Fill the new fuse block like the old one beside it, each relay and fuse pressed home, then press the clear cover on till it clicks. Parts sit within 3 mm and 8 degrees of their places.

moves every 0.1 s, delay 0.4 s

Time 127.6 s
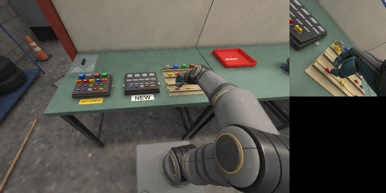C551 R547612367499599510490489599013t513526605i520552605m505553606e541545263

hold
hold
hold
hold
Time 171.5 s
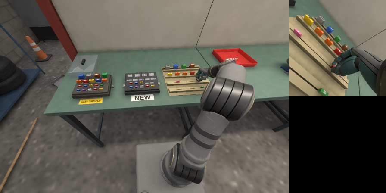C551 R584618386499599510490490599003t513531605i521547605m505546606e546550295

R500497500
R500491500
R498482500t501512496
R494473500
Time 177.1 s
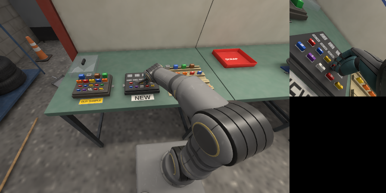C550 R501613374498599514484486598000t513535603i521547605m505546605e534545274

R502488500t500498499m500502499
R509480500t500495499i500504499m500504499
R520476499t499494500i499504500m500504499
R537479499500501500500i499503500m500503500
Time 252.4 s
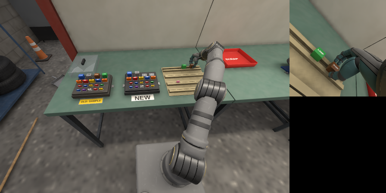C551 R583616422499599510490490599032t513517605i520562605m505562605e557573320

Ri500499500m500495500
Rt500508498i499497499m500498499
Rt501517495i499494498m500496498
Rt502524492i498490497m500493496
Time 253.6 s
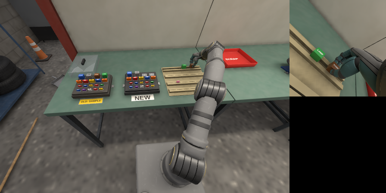C551 R583613422499599510490490599017t513524605i519554605m505554605e557574320

R438482480e462458468
R433492478e462463466
R432497478
R432499477
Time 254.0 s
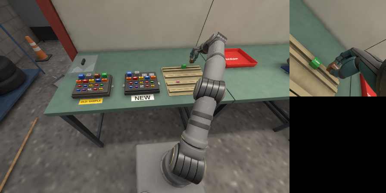C551 R575601420499599510490490599017t513524605i519554605m505554605e551566316

R432499478
R431499478
R431500478
R431500478
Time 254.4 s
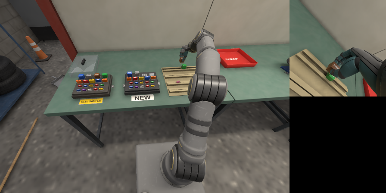C551 R556598413499599511490489599016t513524605i519554605m505554605e542556307

R432500478
R433500479
R434501479
R442506482
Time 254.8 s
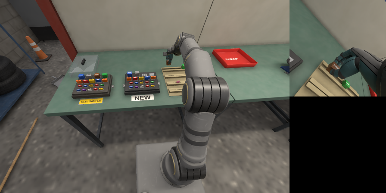C551 R530598405499599510490489599016t513524605i519553605m505554605e533549295

R455513485
R471518491
R485519495
R495514498
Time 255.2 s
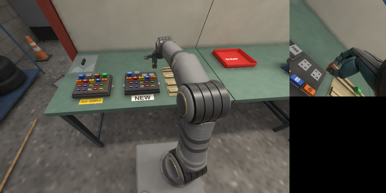C551 R510599398499599510490490599016t513524605i519553605m505554605e530548291

R499508500
hold
hold
hold
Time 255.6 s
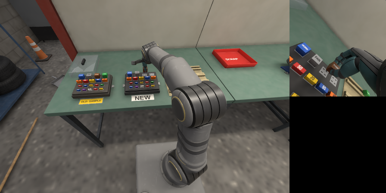C551 R497604394499599510490490599016t513524605i519553605m505554605e527548289

hold
hold
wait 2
R502500500
hold
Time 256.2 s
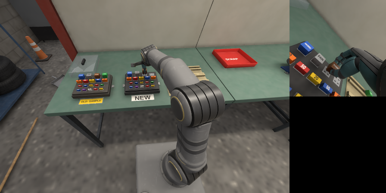C551 R497606394499599510490490599016t513524605i519553605m505554605e527548290

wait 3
R499501500
R498503500
R499507500
R500509500
R501507500
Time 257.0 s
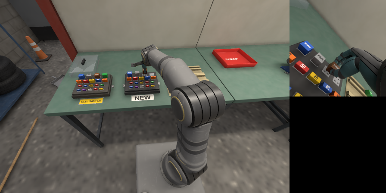C551 R497606394499599510490490599016t513524605i519553605m505554605e527548290

hold
hold
hold
R501504500t504533485i498484494m499486494
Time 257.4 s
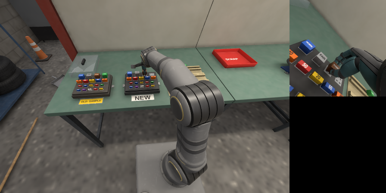C551 R497608393499599510490490599016t513524605i519553605m505554605e526548290

R501507500t506543474i497478490m499480490
R501510500t507544473i497477490m499480489
R501513500
R500516500t506543473m497479489
R501518500
R501518500
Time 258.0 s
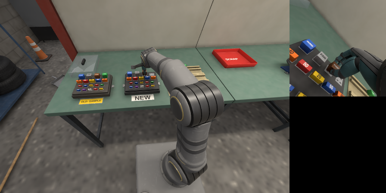C551 R497609393499599511490489599015t513525604i522553605m506554605e526548290

hold
hold
hold
R500506500t502524490i497487496m498489496
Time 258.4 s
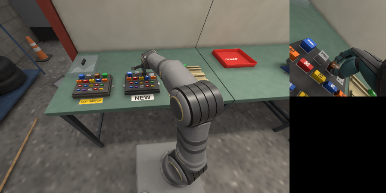C550 R497611394499599511490488599015t514526604i521554605m508554604e526548291

R500500500t500499500i500499500m500499500
R500499500i500501500m500501500
R500498500t500499500i500501500m500501500
R500493500t500499500i500502500m500501500
R501487501t500498500i500502500m500502500
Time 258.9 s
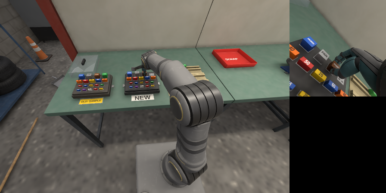C550 R497611394499599511490489599016t514526604i521554606m508555605e526548291

R508479503t500491499i499507499m500508499
R519476507t499492500i499505500m499508500
R537480514t499495500i499503500m498504500
R552487520m498499500
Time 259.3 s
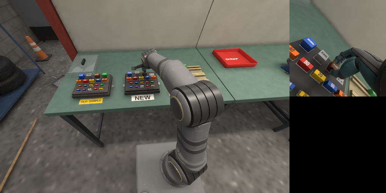C551 R497609393499599510490490599021t514523605i521557606m508557605e526548290

R562493523t500501500
R566497524t500501500
R567499525
R567500525
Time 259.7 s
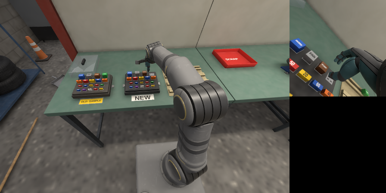C551 R507602397499599510490490599034t513516604i520562606m506563605e529548291

R567500525
R567500525
R567501525
R567503524
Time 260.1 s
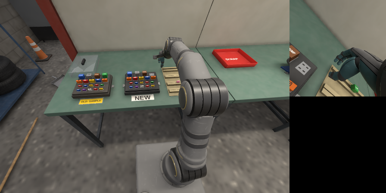C551 R526601405499600510490490599032t513517604i520562606m506562605e532550295

R563511523
R558520521
R543529515
R527533509
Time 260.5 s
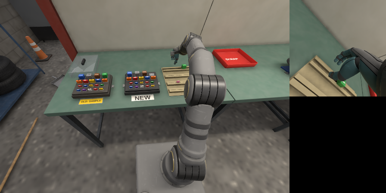C551 R551601414499600510490490599032t513517604i520562606m506562605e541557308

R512529504
R505523502
R501513501
hold
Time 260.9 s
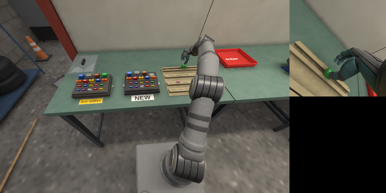C551 R566608420499600510490490599032t513517604i520562606m506562605e547563315

hold
hold
hold
R499500499t500505500i500493499m500496500
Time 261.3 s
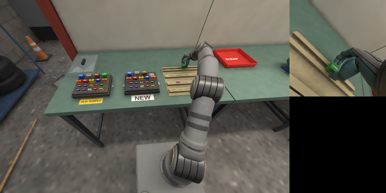C551 R568616421499599510490490599032t513517604i520562606m506562605e549566316

hold
R499499499i500494500m500496501
Rt500504500i500495500m500496500
Rt500504500i500496500m500495500
Rt500502500m500495500
Rt500499500i499500500m500495500
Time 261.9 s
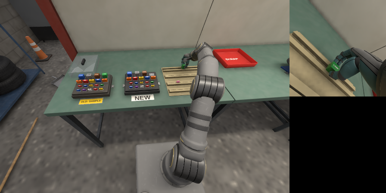C551 R568616421499599510490490599025t513520604i520557605m506559605e549565316

R500499500t500505499i499497499m500499499
R500493500t501514496i499493498m499496498
R499484499t502522493i499490497m499494496
R496471498t502521493i498490497m499492497
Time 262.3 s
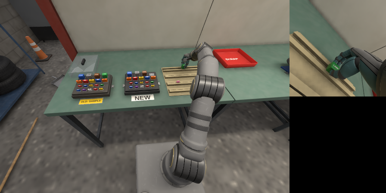C551 R568616421499599510490490599019t513522605i521554606m506555605e549565316

R489463495i498489496m500491496
R474462489
R459466483
R446476477i498489497
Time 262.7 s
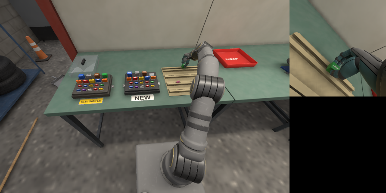C551 R567613420499599510490490599017t513524604i521553605m505554605e549565315

R439486475
R436494473
R436498473
R436499473
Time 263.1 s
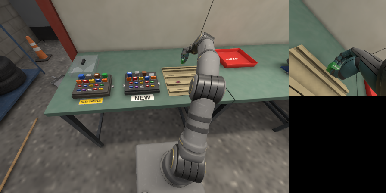C551 R560602417499599510490490599017t513524604i520553605m506554605e545560311

R436500473
R437501473
R440504475
R451510480
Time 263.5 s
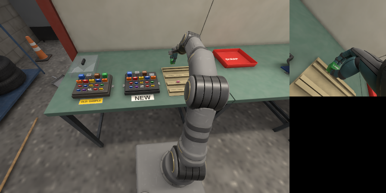C551 R537598407499599511490489599017t513524604i520553606m506554605e535550297

R464516485
R480518492
R491516496
R498511499
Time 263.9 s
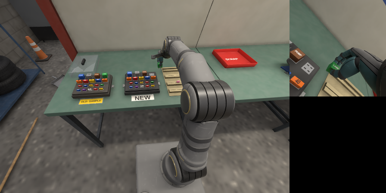C551 R516599398499599511490489599017t513524604i520553606m506554605e531548290

hold
hold
hold
hold
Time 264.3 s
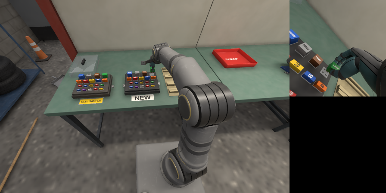C551 R509604395499599510490490599017t513524604i520553606m506554605e531547289

R500501500499503501500
R500504500499505502500
R500507500
R501509501
R501508501
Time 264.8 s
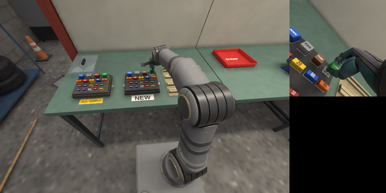C551 R509606395499599510490490599017t513524604i520553606m506554605e530548289

hold
R501503500
hold
hold
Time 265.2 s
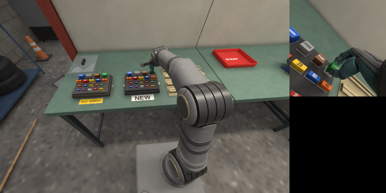C551 R509608395498600509494490599017t513524604i520553606m506554605e530548289

R501504500t503524491i498487495m499490496
R501507500t505537481i497480491m499483492
R501510500t506542476i496477489m498480490
R501513500t507542474i495476488m498479489
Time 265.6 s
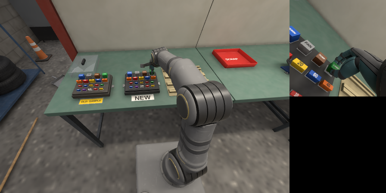C551 R509608395498600510495490599016t513524604i520553606m506554605e530548290

R501516500t506543474i493477489
R501518500
R502518500
hold
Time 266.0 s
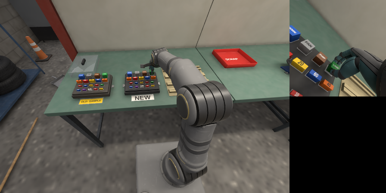C551 R509609395498599510495490599015t513524604i523552605m508553604e530548290

hold
hold
R501507500t503524491i497487496m500489496
R501501500t499500500i500499500m500499500
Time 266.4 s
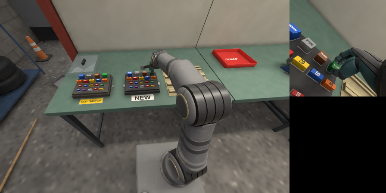C551 R509611395497599511495489599015t512525604i521552605m505553604e530548290

R501499500t500499500i500501500m500501500
R501498500t500498500i500501500m499501500
R501493500i500501499m500501499
R501487500t500498499i500502499m500502499
R501479500t500492500i500509499m500508500
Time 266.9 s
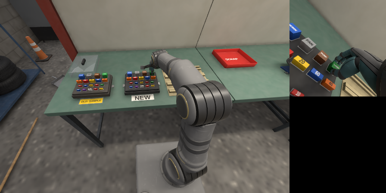C551 R509610395498599510495490599018t512524604i521554606m506555605e530548290

R501474500i499509499m500510500
R500471500t500495501i499506500m500506501
R500472500i499501500m500501500
R500480500m500498500
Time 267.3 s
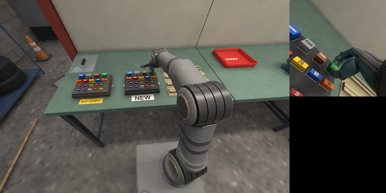C551 R509609394498600509495491599021t512522604i522556605m505557605e530548289

Rm500498500
hold
hold
hold
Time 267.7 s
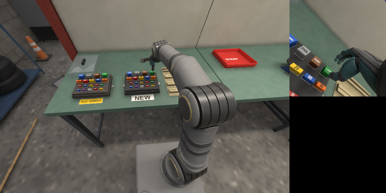C551 R509600394498600509495490599036t512515604i521563605m505565605e531547288

B501502500
B506509500
B513519500
B519530500
B525539500
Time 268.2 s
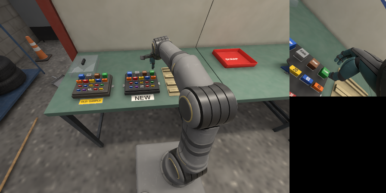C551 R509597394498600509495490599034t512516605i521563605m505563605e531547288

R499500501 B529545500
B533550500
B535553500
B536555500
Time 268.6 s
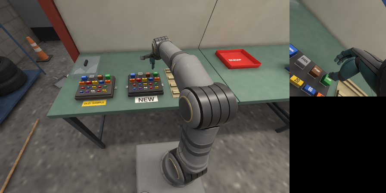C551 R505598394498600510497490599034t512516605i521563605m505563605e522548288

B535554500
B533551500
B530546500
B526540500
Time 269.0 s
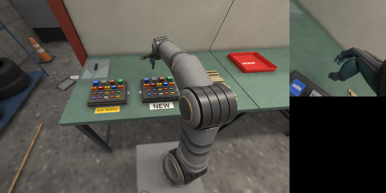C551 R508597394498600509497490599034t512516605i521563605m505563605e527547287

B520532500
B514522500
B508511500
hold
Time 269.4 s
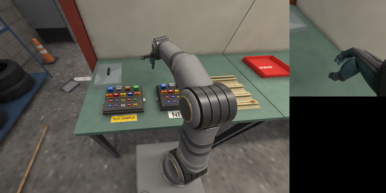C552 R508600392498600509496491599034t512516605i521563605m505563605e526550286

hold
hold
hold
hold
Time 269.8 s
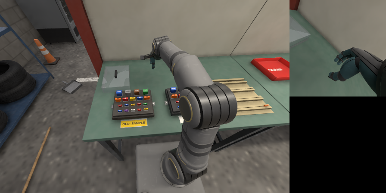C551 R511598391498600509496491599034t512516605i521563605m505563605e532547284

hold
R492500500501494500500
R483500499501487499500
R475500498502480498500
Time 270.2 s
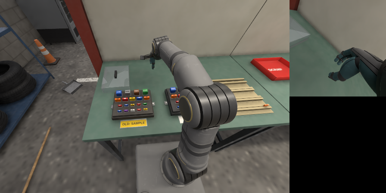C551 R510597390498600509496490599034t512516605i521563605m505563605e530547283

R472499498502477498500
R470499498503476498500
R469500498503476499500
R469500498502476499500
R469500498502476499500
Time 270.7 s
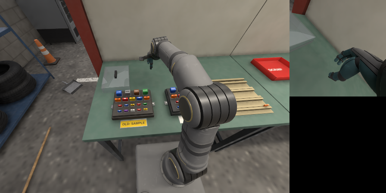C551 R504597390498599511481489598034t512516605i521563605m505563605e530548284

R469500498502476498500
R469500498503476498500
R469499498503476498500
R469500499503475499500
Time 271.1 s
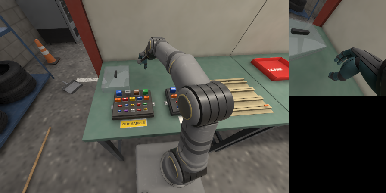C551 R495597389497599513458487590034t512516605i521563605m505563605e530548285

R470500498502475499500
R470500498502476499500
R469499498502476498500
R469500498503476498500
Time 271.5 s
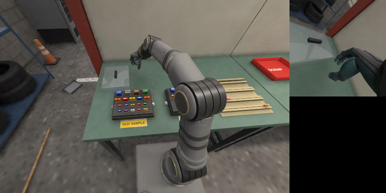C551 R483597388496599515431486571034t512516605i521563605m505563605e529550291

R469500498503476499500
R470500498502476499500
R470501498502476499500
R470503499502476498500
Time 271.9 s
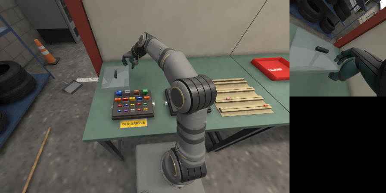C551 R472597388494599516414487549034t512516605i520563605m505563605e527554298

R471507498502476498500
R474512499503476498500
R480517499502478499500
R487519499502481499500
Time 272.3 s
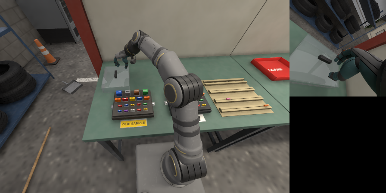C551 R463598387491598516404487526034t512516605i520563605m505563605e525559305

R494515499501487500500
R498508499501493500500
R500502500
hold
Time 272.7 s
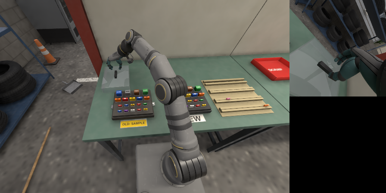C551 R453601387489598516401489498034t512516605i520563605m505563605e520569314

hold
hold
R501508500t501506500i499496500m500495500
R501516500
